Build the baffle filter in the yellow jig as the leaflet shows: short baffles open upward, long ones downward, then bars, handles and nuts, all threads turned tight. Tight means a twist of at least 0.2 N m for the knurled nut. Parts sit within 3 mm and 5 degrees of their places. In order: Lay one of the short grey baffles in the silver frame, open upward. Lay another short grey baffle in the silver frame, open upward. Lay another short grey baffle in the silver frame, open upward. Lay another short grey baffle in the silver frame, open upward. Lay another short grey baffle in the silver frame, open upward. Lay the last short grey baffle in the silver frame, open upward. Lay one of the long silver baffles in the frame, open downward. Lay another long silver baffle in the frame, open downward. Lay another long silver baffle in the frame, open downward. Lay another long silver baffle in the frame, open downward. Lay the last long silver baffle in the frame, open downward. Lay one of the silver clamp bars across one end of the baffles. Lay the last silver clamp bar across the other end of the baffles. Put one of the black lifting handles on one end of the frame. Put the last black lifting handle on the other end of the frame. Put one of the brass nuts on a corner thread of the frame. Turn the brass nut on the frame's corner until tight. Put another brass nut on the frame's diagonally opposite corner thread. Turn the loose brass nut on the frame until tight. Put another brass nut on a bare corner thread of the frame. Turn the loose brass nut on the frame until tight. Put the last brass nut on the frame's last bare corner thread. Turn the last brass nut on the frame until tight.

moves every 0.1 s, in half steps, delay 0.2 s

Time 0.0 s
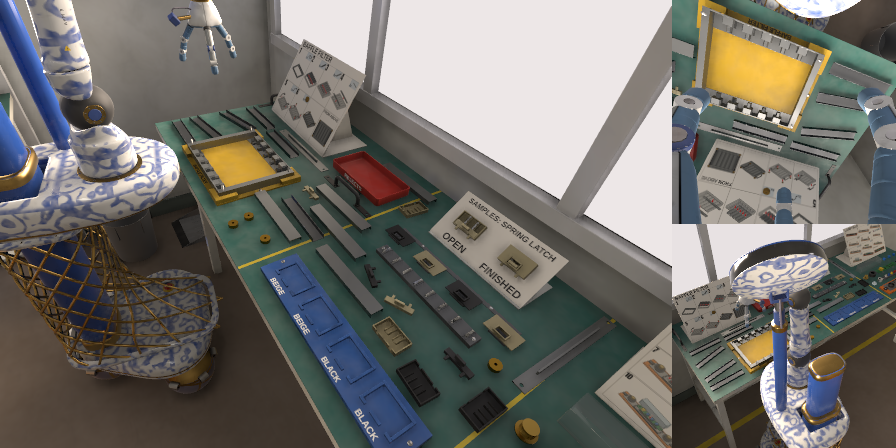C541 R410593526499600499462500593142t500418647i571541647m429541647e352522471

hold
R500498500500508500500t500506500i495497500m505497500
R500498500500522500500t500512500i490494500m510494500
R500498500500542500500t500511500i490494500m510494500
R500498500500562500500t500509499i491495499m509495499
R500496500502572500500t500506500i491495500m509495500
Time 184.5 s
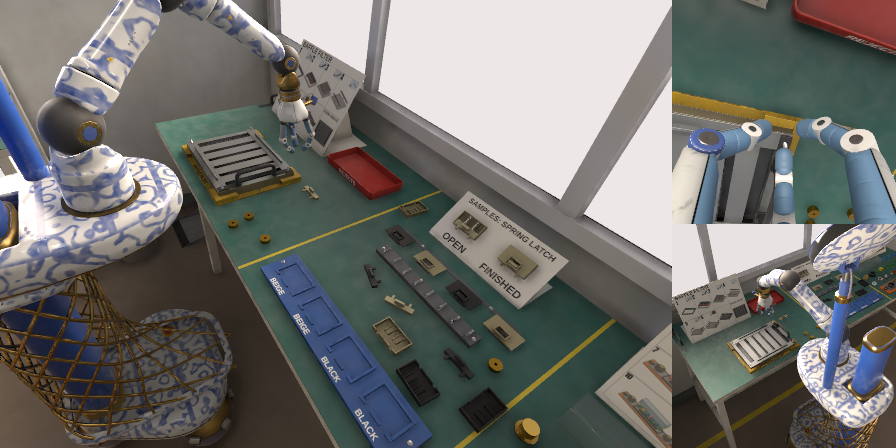C541 R473647505511599496527493404027t500478646i519511646m482510647e406541475

hold
R500500500500500500500
hold
hold
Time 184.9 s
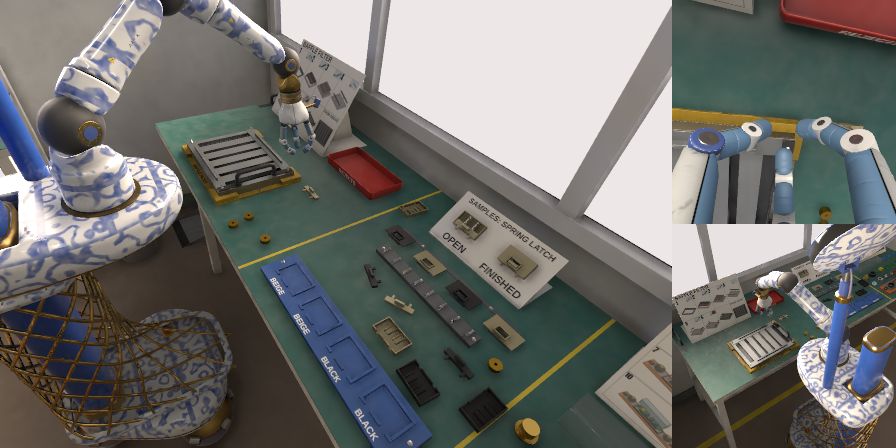C541 R474649505512599495520493402027t500478646i519511646m482510647e406543477

B501502502
B505508506
B511518512
R499500504 B517527519
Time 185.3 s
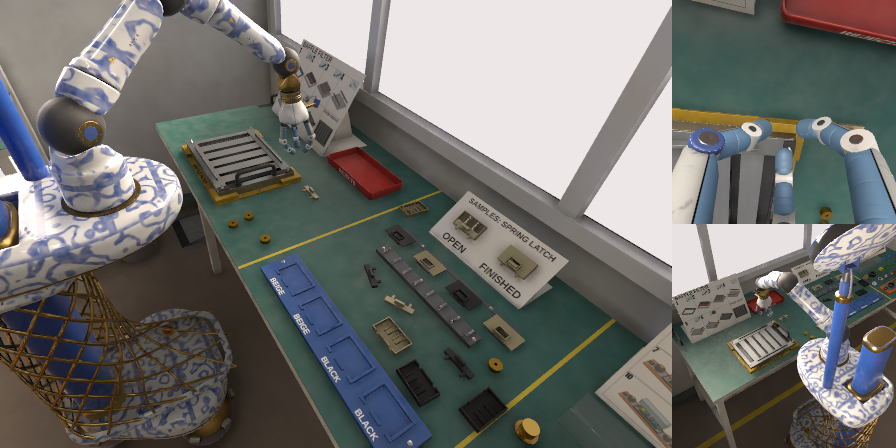C541 R474649506512599495520493402027t500478646i519511646m482510647e405543477

B522536526
B526543531
B529550536
B532555539
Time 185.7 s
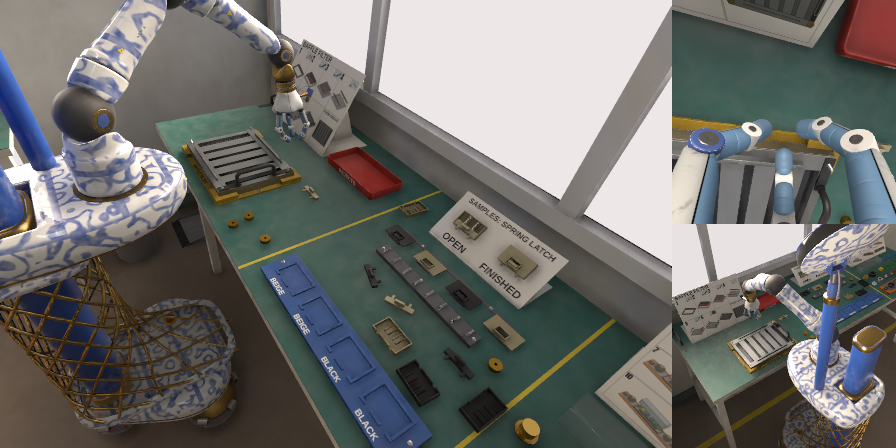C541 R467649528512599496526493404027t500478646i519511646m482510647e402543492

B534558541
R500500500 B535559542
B535559542
B534557540
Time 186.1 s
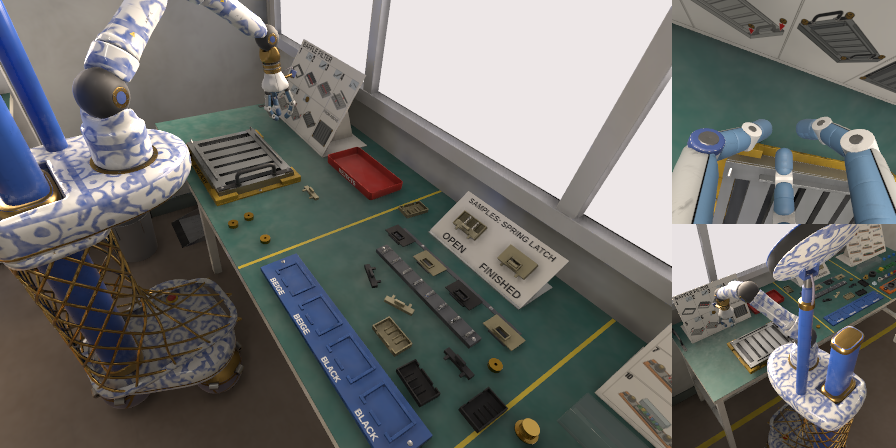C541 R452649567513599497537493407027t500478646i519511646m482510647e391543522

B531553538
B528548534
B524541529
B520533523
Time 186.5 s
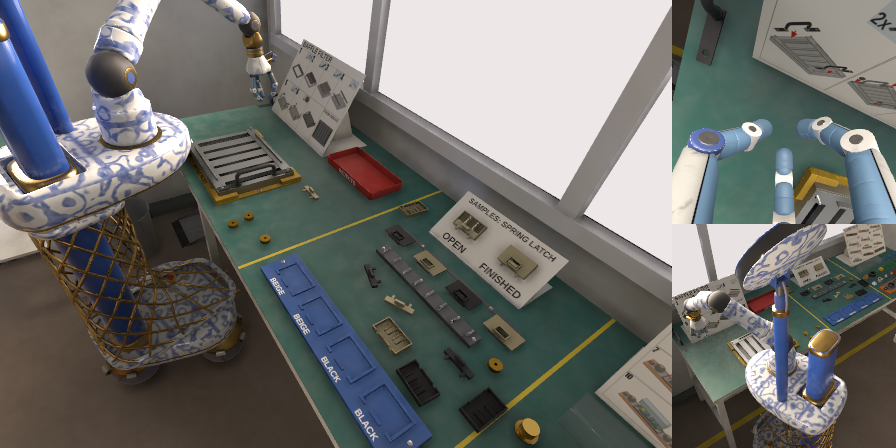C541 R432649604513599498547492412027t500478646i519511646m482510647e377543553

B515523517
B509514510
hold
hold
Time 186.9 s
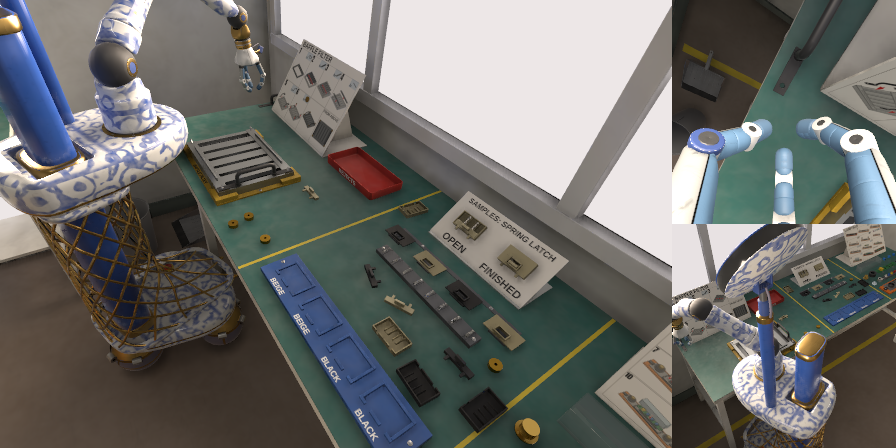C541 R419649623513599499553492415027t500478646i519511646m482510647e366543571

hold
hold
hold
hold
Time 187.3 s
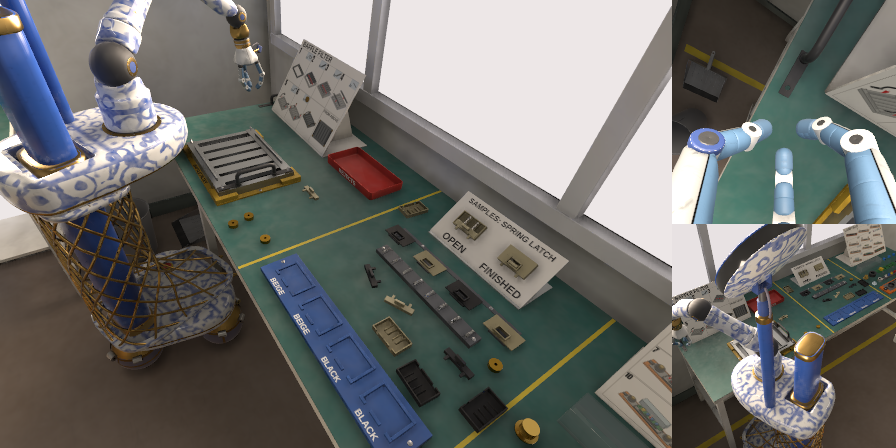C541 R419649624513599499553493415027t500478646i519511646m482510647e365543573

R513502506
R529506516
R549510527498502502500
R564512534
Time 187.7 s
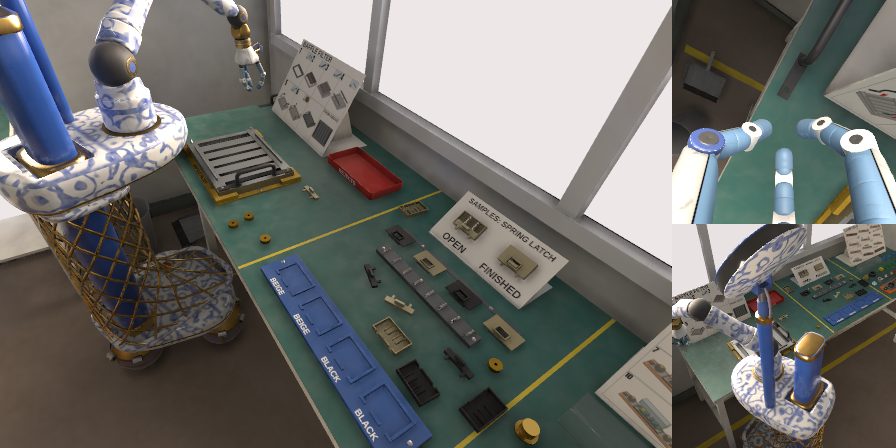C541 R421649625513599499553492415027t500478646i519511646m482510647e367545574

R571512537500502502500
R569512538
R562512535
R551512530500500500500
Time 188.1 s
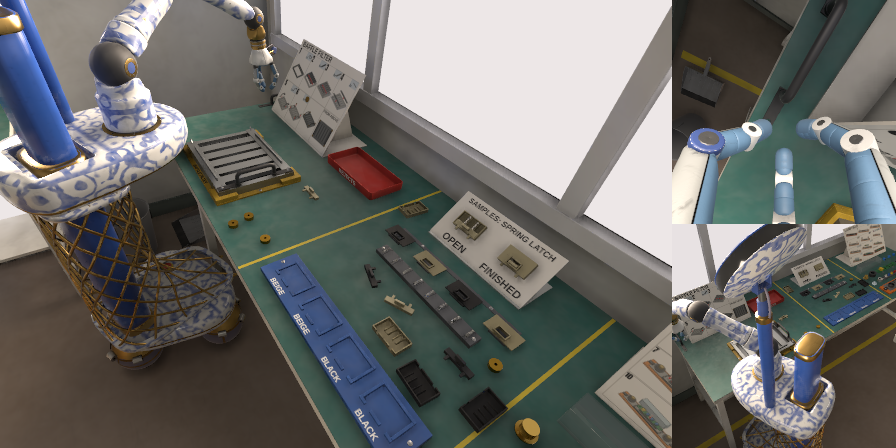C541 R435652633511599498552492415027t500478646i519511646m482510647e378558578

R545510527
R543510526
R538508520
R529508516
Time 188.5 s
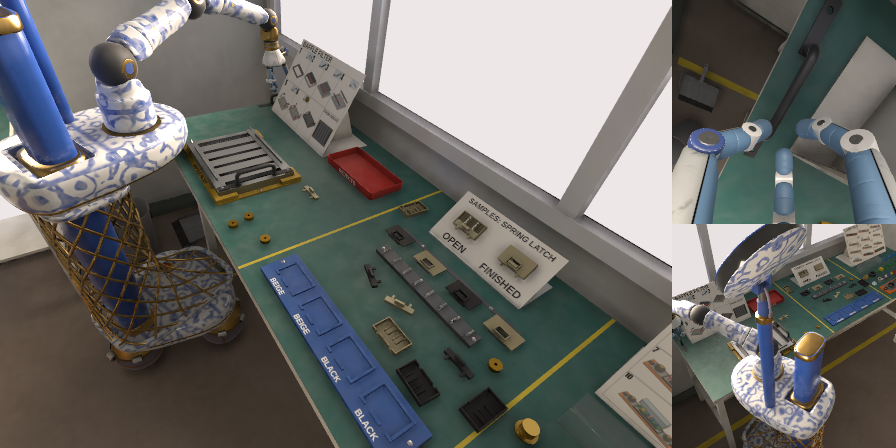C541 R445654639511599497552492415027t500478646i519511646m482510647e388572580

R516504510502500500500
hold
hold
hold
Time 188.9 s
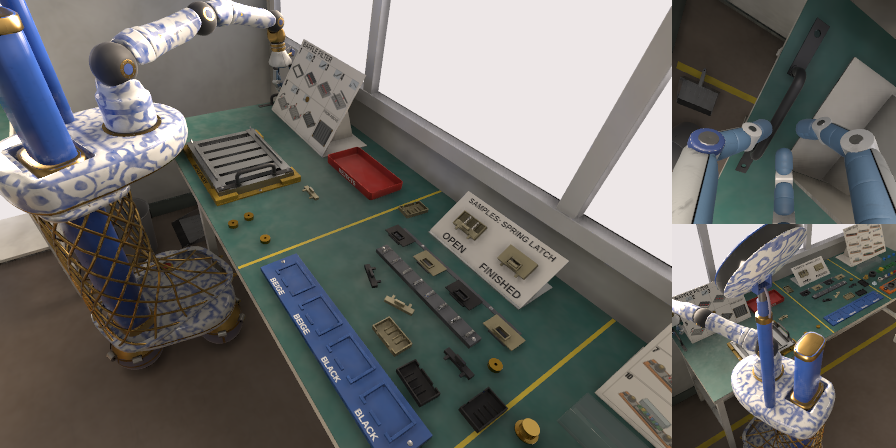C541 R449655641511599498552492415027t500478646i519511646m482510647e393580579

hold
R501512504502500500500
R501526506502500498500
R501536506502500498500
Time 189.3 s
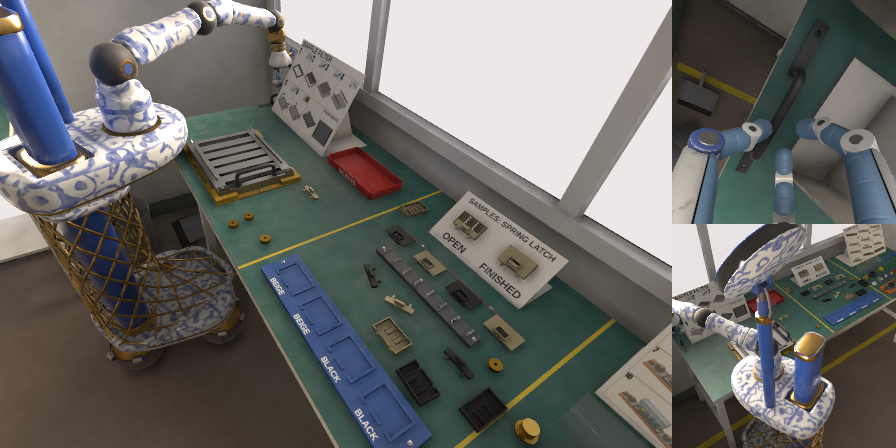C541 R449655641511599498552493415027t500478646i519511646m482510647e393579579

R501538504
R500534500
R500524500
R498512500
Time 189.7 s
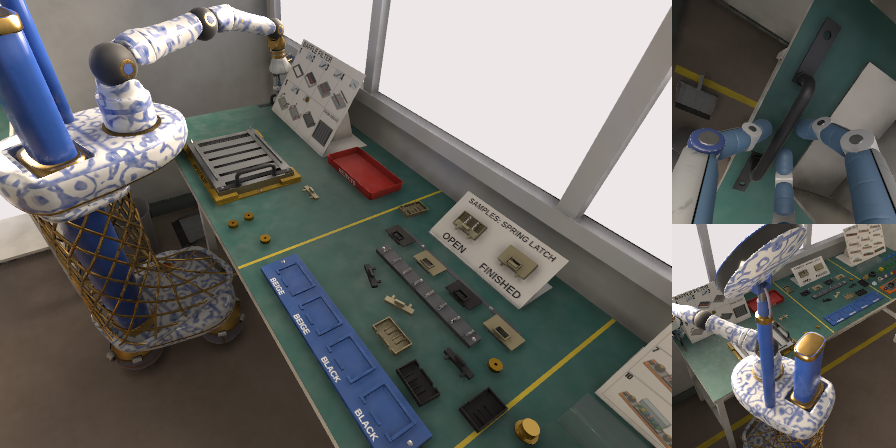C541 R449663642512599499551493415027t500478646i519511646m482510647e393584580

R500504500
hold
hold
Rt500502500i498499500m503498500
Rt500505500i496498500m505497500
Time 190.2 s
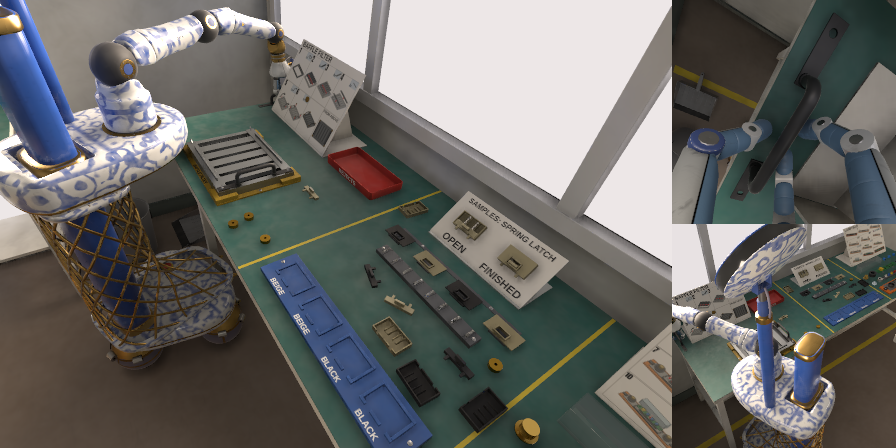C541 R449665642512599499551493415027t500478646i519511646m482510647e393585580

hold
Rt500505500i496498500m505497499
Rt500505500i496497500m505497499
Rt500505500i496497500m505497500
Rt500505500i496497500m504498500
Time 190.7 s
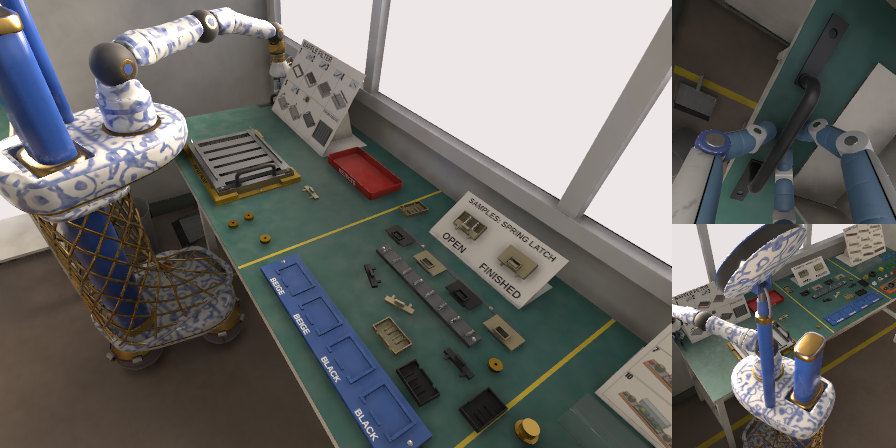C541 R449665642512599499551493415015t500484646i515509646m488507647e393585580

Rt500505500i496498500m504498500
Rt500505500i496498500m505497500
Rt500505500i496498500
Rt500505500i496497500
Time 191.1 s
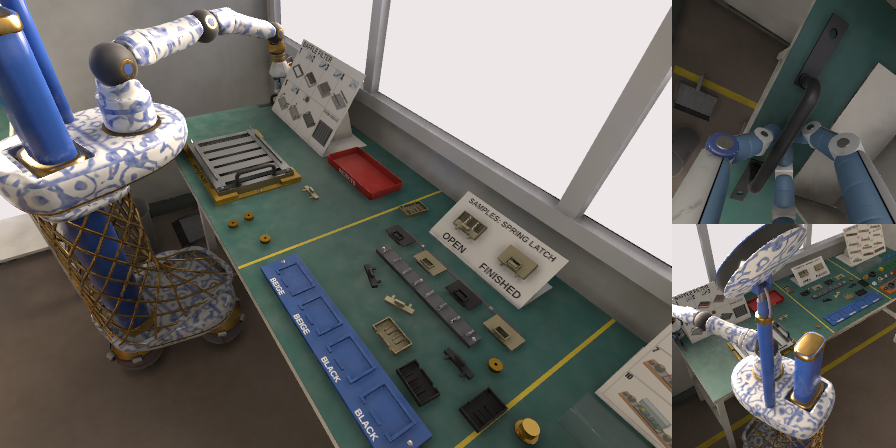C541 R449665642512599499551493415004t500491647i510506647m492504647e393585580

Rt500500499i495497499m503498499
Rt500504497i496497497m506496496
Rt500508495i491495494m511493493
Rt500513494i487493491m515491490
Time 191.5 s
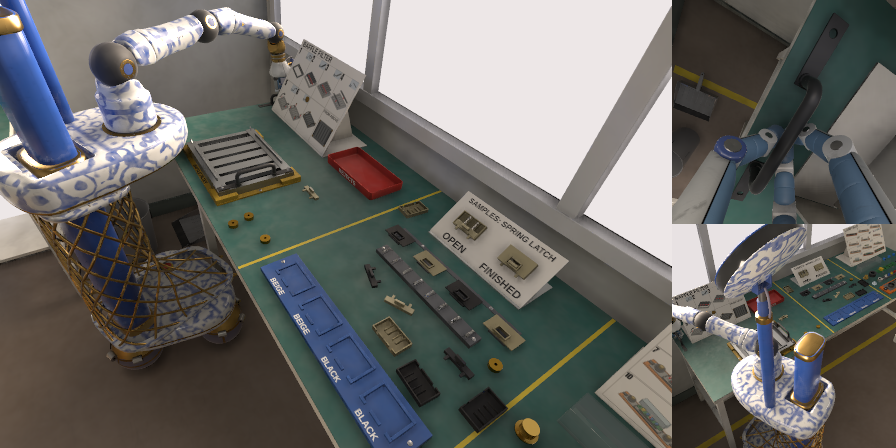C541 R449665642512599499551493415000t500492648i508504648m493504648e393585580

Rt500512494i487493491m515491490
hold
hold
R498498500
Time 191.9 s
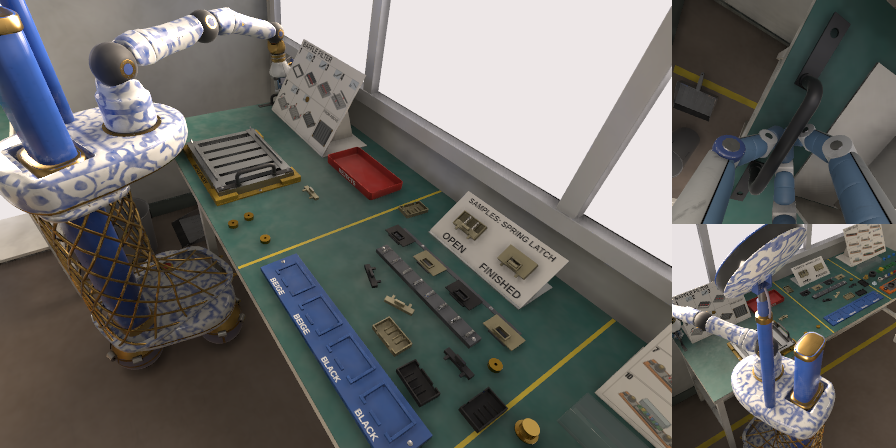C541 R449665642512599499551493415000t500493647i506504646m495503647e393585580

hold
hold
hold
R500486500
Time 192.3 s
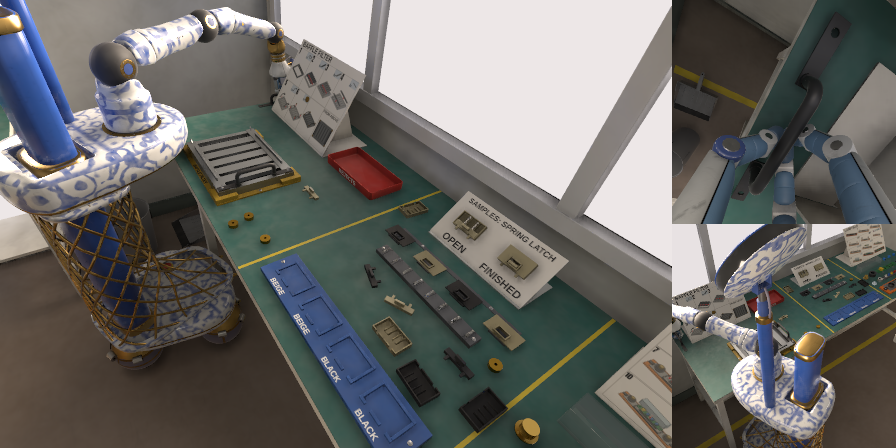C541 R449665642512599499551493415000t500493647i506504646m495503647e393585580

R495474497
R482466487499500504500
R464464477495500509500
R449466470494500511500
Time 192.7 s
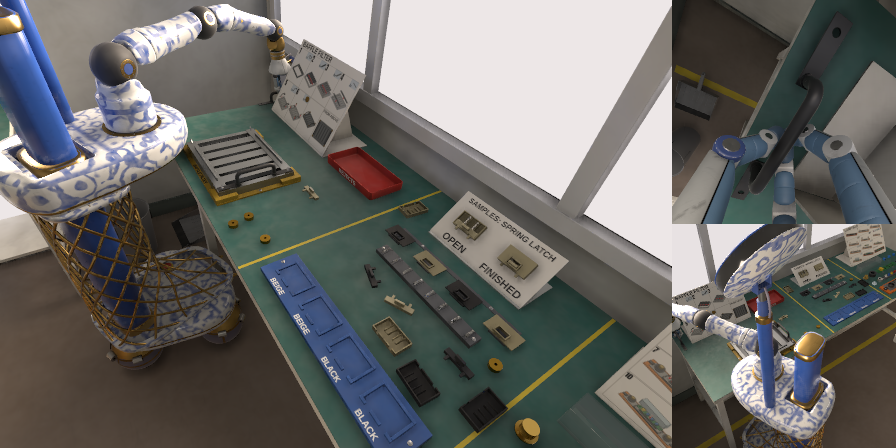C541 R447661641511599499552493415000t500493647i506504646m495503647e391580580

R440470463493500509500
R430474454495500509500
R421476448499500506500
R414476443501500506500
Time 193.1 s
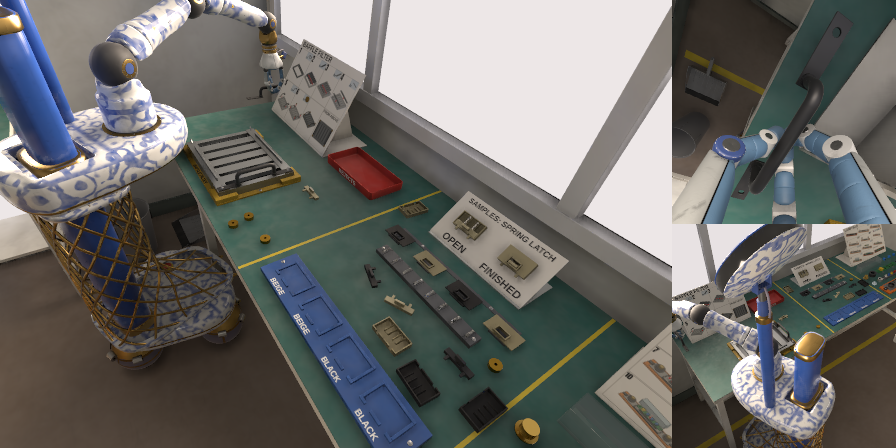C541 R435655633504600496552494415000t500493647i506504646m495503647e383563579

R407476438503500504500
R403478436503494504500
R403478436503484504500
R403478438501474504500
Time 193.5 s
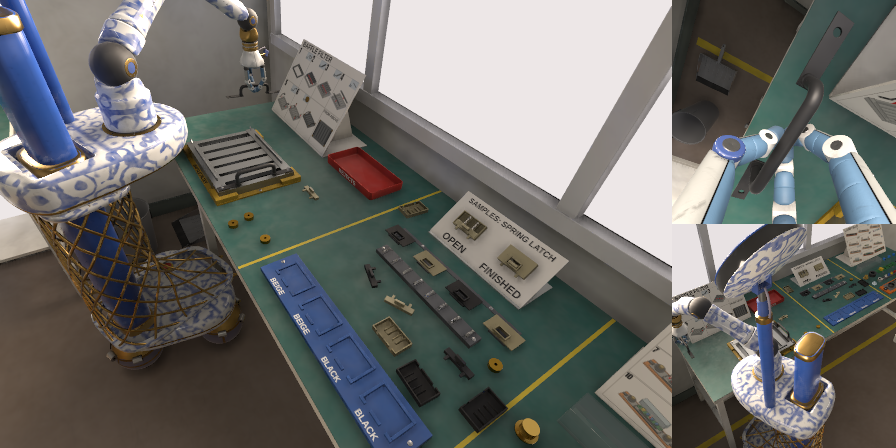C541 R416650621502600499554498416000t500493647i506504646m495503647e370543571

R402480441498466502500
R406482446498464502500
R418484452498468502500
R438488463498476502500
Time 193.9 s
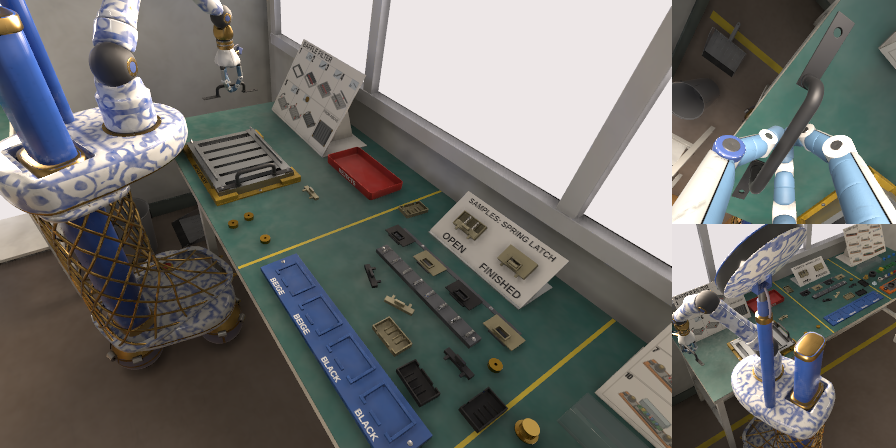C541 R396646608501600501571500429000t500493647i506504646m495503647e360529559

R458492476498484502500
R480494487498492500500
R493498495
hold
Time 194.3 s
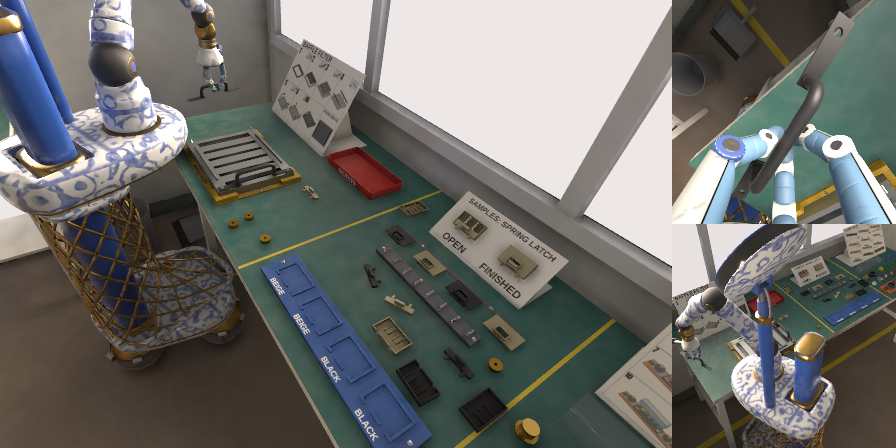C541 R387645603500600500579500439000t500493647i506504646m495503647e357524554

hold
hold
B497497496
B490491488
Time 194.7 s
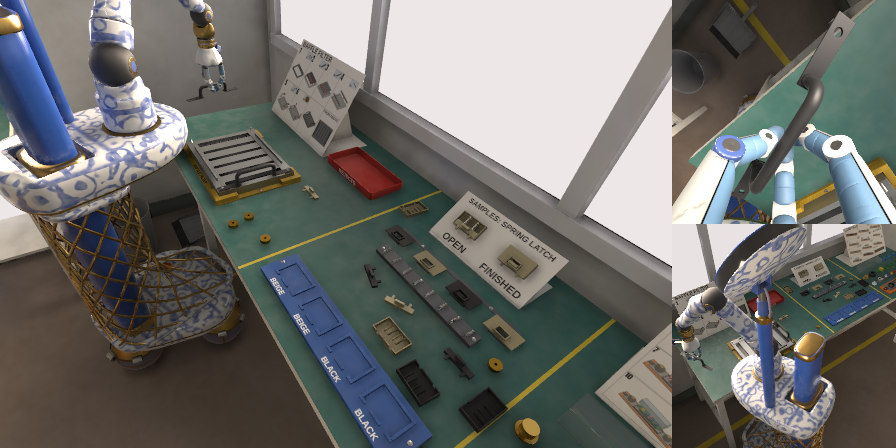C541 R386645603500600500579500439000t500493647i506504646m495503647e357524554

B483484479
R501496496 B477479470
B471474463
B466470458
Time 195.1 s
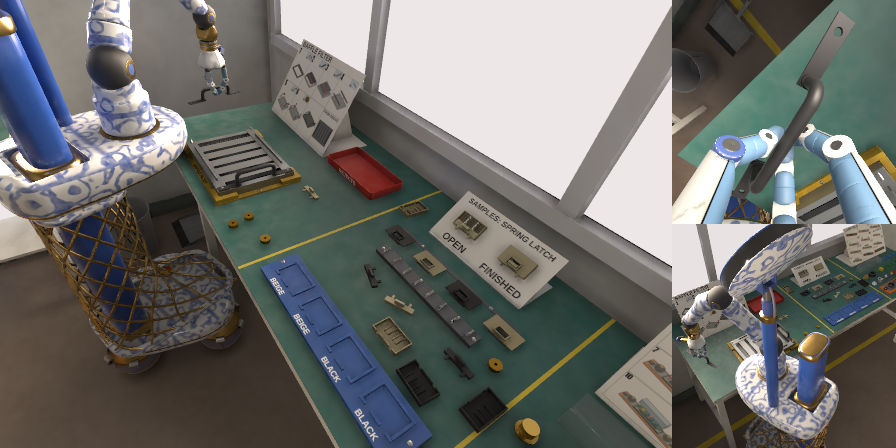C541 R393645591500600500576500435000t500493647i506504646m495503647e361524544

B462466454
B460465451
B460464450
B461465452
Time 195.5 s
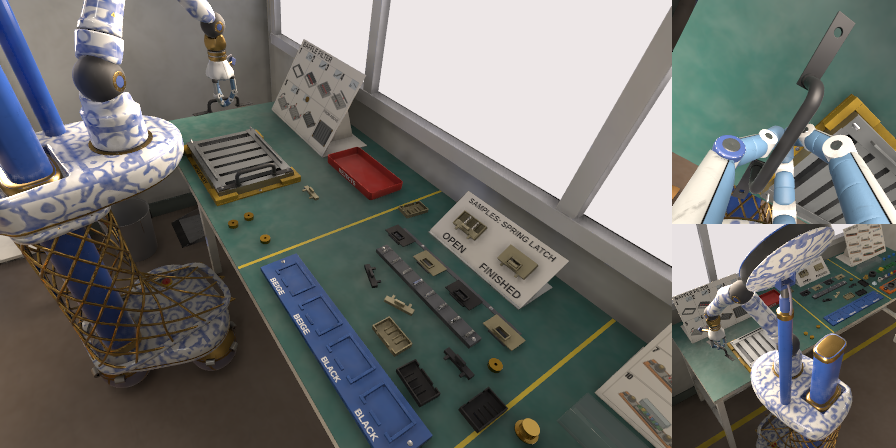C541 R405645567500600500568500426000t500493647i506504646m495503647e366524527

B463467455
B467471459
B472475466
B479480473
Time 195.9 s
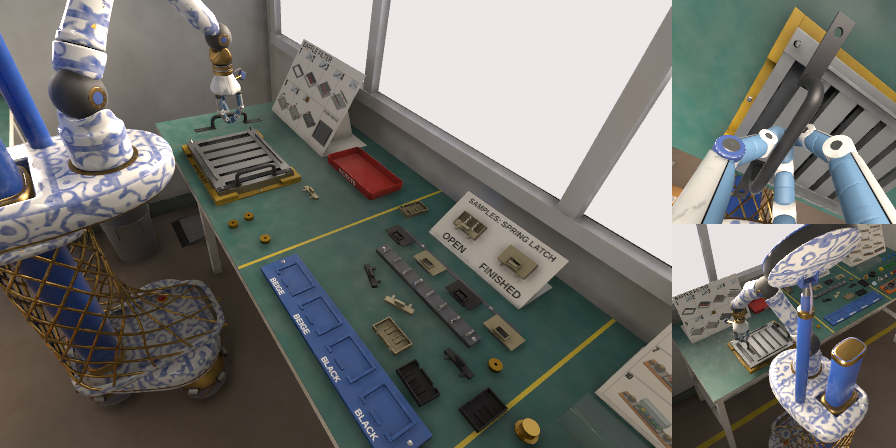C541 R416644534500600500556500417000t500493647i506504646m495503647e373524497

B486486482
B493493491
hold
hold
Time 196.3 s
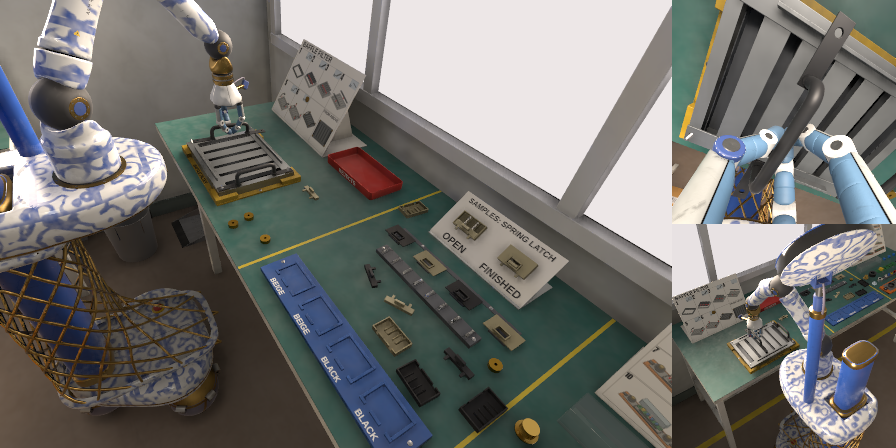C541 R419644520500600500551500414000t500493647i506504646m495503647e374524486

hold
hold
hold
R492500513500500498500
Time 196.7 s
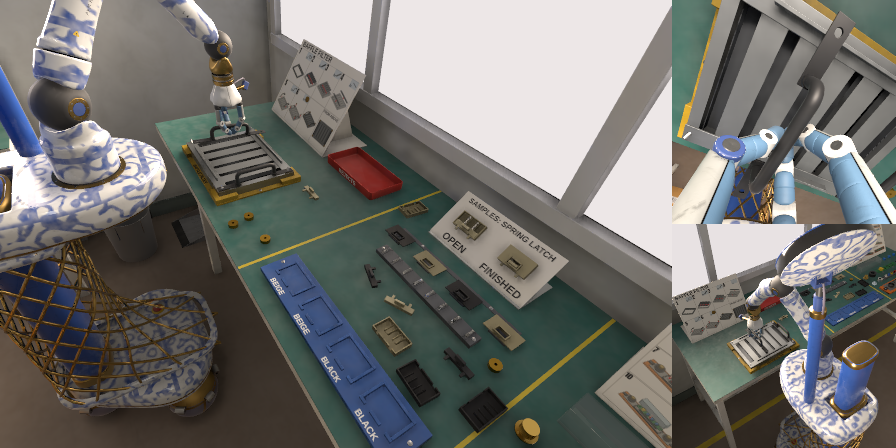C541 R419645520500600500551500414000t500493647i506504646m495503647e374524486

R482502527
R471504545501498496500
R462506557501498494500
R457508563501498494500
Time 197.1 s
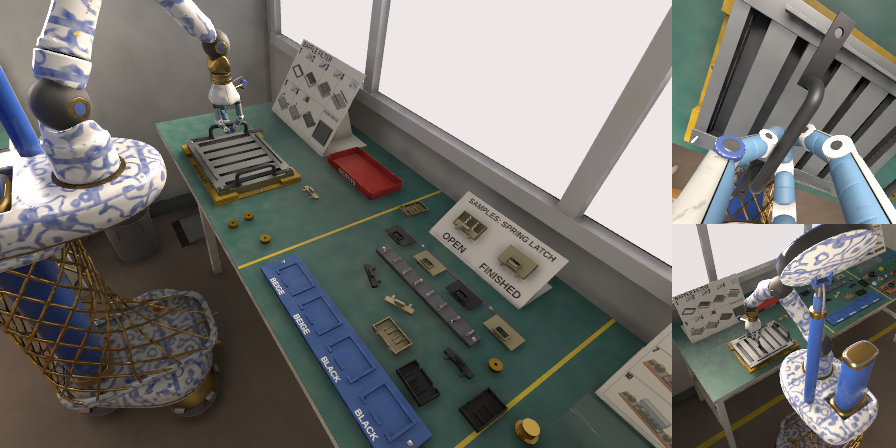C541 R416645526502600500551499414000t500493647i506504646m495503647e371525488

R456508566501498494500
R461510561501498494500
R467512550501498494500
R480518529
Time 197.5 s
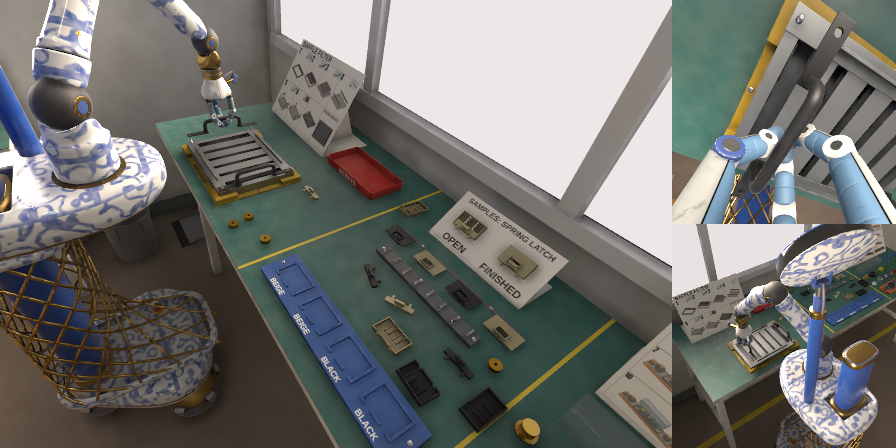C541 R408647538506600500552497415000t500493647i506504646m495503647e366527493

R492520511
R500514502
hold
hold
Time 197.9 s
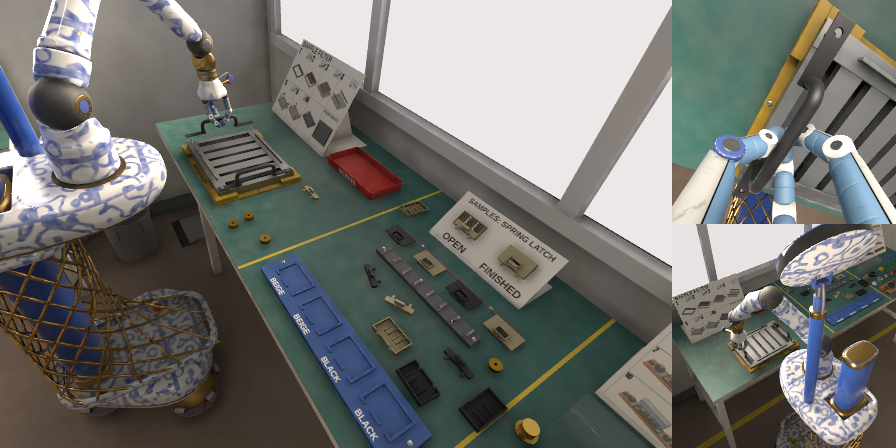C541 R405651543508600500553496415000t500493647i506504646m495503647e363530498

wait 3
R500500498
hold
R502498498
hold
hold
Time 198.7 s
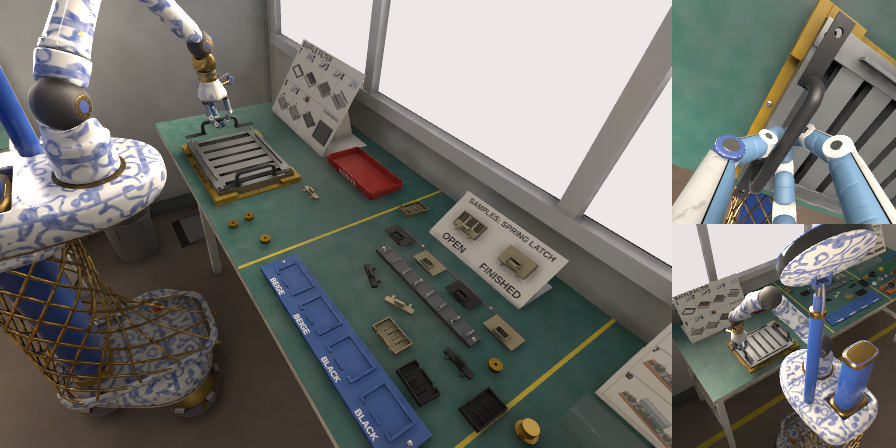C541 R405651543508600500553496415000t500493647i506504646m495503647e363530498

R502504500
R502508500502500502500
R502508500
R502506500
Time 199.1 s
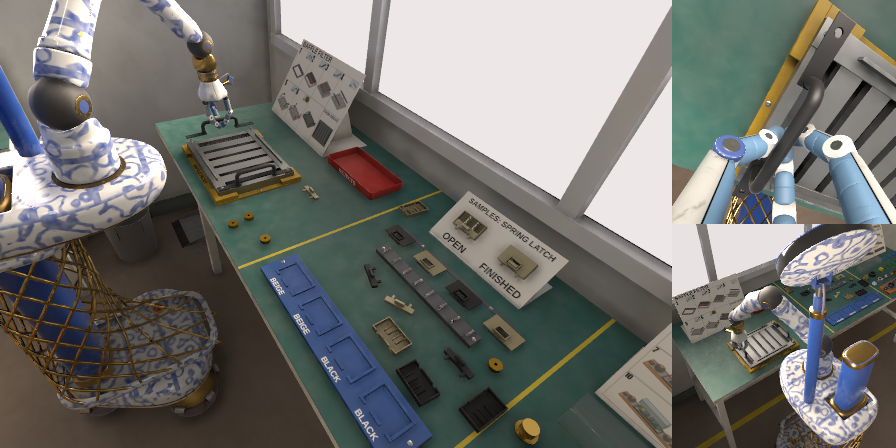C541 R405651543508600500553496415000t500493647i506504646m495503647e364531498

R500506500
R500506500
R498506500
R498504500
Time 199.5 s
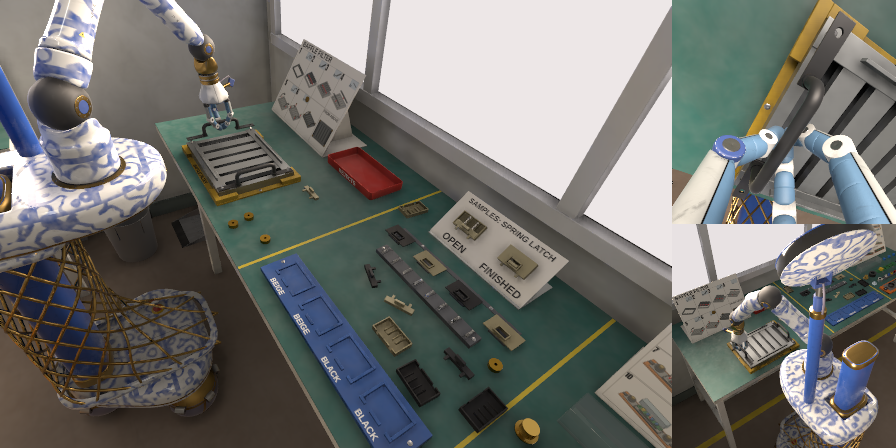C541 R406653543508600501553497415000t500493647i506504646m495503647e365531499

R500502498
R501502496
R502502498
R500502500
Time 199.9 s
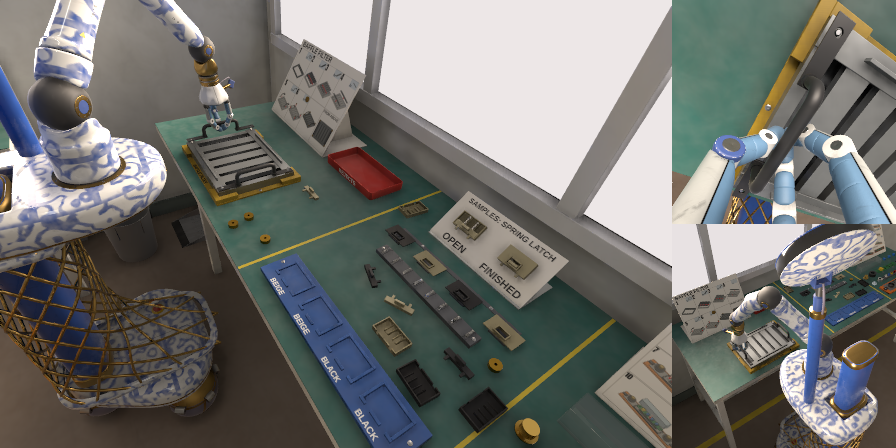C541 R405654543508600501553497415000t500493647i506504646m495503647e365532499

R500504502
R500506500
R500508500
R500508500
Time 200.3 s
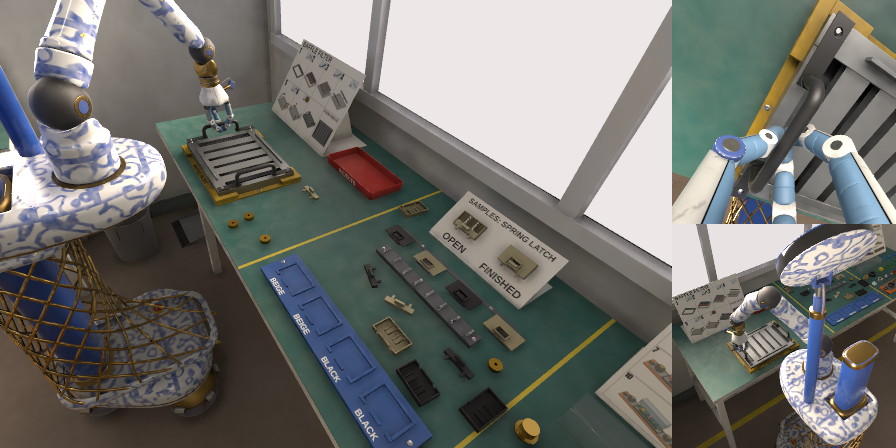C541 R406655543507600501553497415000t500493647i506504646m495503647e365532500

R500508500
R500508500
hold
Rt500511494
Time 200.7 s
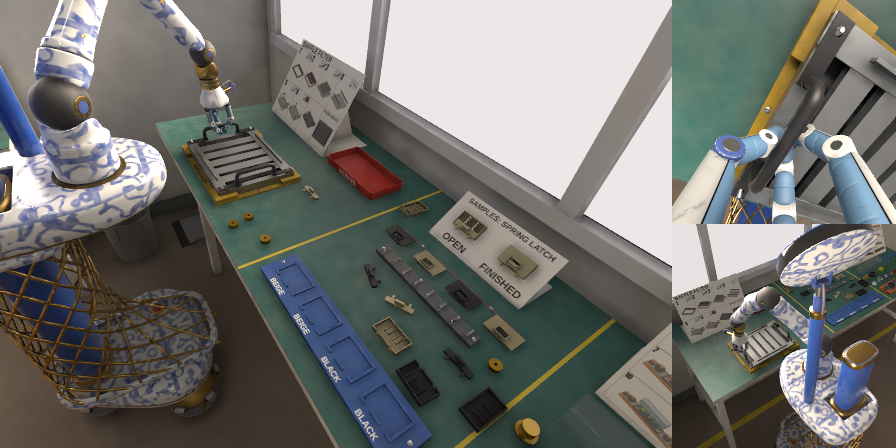C541 R406657543507600501553497415000t500493647i506504646m495503647e366533501

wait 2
Rt500509495i490494493m512493492
Rt500498498i499500497m501499496
Rt500487500i510506500m489506499
Rt500484500i514508501m485508500
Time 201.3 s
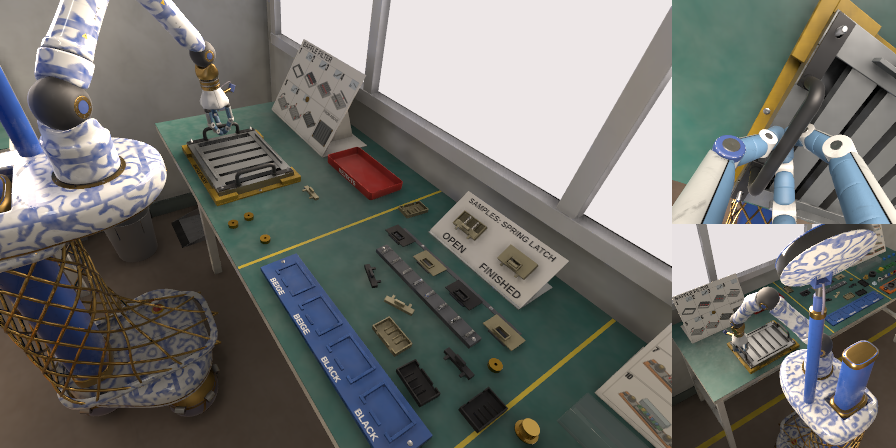C541 R406657543507600501553497415000t500493647i506503646m495503647e366533501

Rt500487501
hold
hold
hold
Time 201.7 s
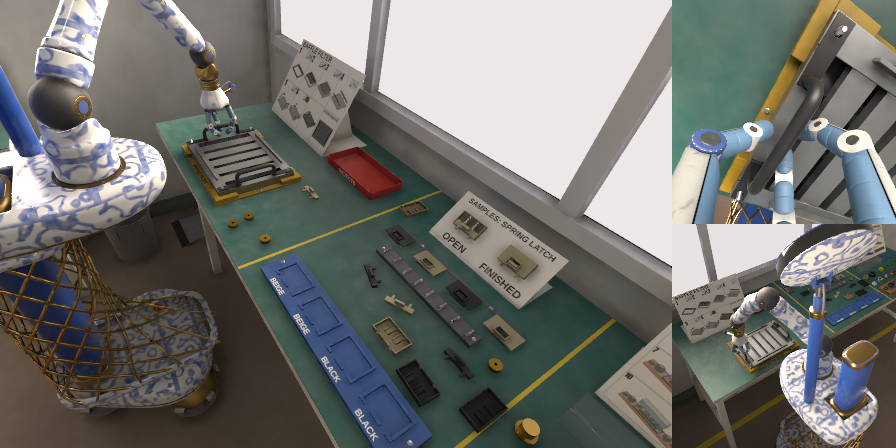C541 R406657543507600501553497415028t500477646i519511646m481511646e366533501

R500492500
R500474500
R500456498
R500444498
